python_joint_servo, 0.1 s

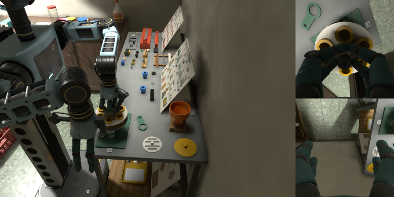R joints -15 106 30 106 -71 99 114, 404 -401 1147, 0 0 -100, 0 100 0, 112, tips 19 -66 131, 19 66 131, -19 66 131, -19 -66 131. L joints 99 -4 -95 81 -80 86 -36, 398 -112 1033, 0 0 -100, -51 -86 0, 0, tips 19 9 127, 19 -4 126, -19 -20 131, -19 19 131. Torso joints 739. Base. Camera 588 -749 1631, -5 77 -64, 100 6 0
right.servo_j([-0.257, 1.858, 0.530, 1.847, -1.231, 1.735, 1.990])
right.gripper.move(0.112)
right.move_thumb(0.019, -0.066, 0.131)
right.move_index(0.019, 0.066, 0.131)
right.move_middle(-0.019, 0.066, 0.131)
right.move_ring(-0.019, -0.066, 0.131)
left.servo_j([1.733, -0.070, -1.651, 1.417, -1.399, 1.508, -0.627])
left.gripper.move(0.000)
left.move_thumb(0.019, 0.009, 0.127)
left.move_index(0.019, -0.004, 0.126)
left.move_middle(-0.019, -0.020, 0.131)
left.move_ring(-0.019, 0.019, 0.131)
torso.move(0.739)
base.move(0.000, 0.000, 0.000)

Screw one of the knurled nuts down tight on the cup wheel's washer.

right.servo_j([-0.258, 1.859, 0.530, 1.846, -1.230, 1.734, 1.990])
left.servo_j([1.706, -0.084, -1.620, 1.425, -1.427, 1.522, -1.262])
left.gripper.move(0.009)
left.move_thumb(0.019, 0.016, 0.130)
left.move_index(0.019, -0.014, 0.130)
left.move_middle(-0.019, -0.015, 0.130)
left.move_ring(-0.019, 0.015, 0.130)
